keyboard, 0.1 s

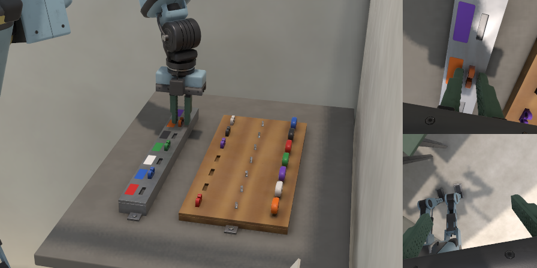R -592 388 813, 0 100 0, -72 0 -70, 110. L -40 674 1464, 0 100 0, 98 0 -22, 20. Base. Camera 720, 1 44 90, 100 -1 0

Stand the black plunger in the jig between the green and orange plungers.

L> d2 r7
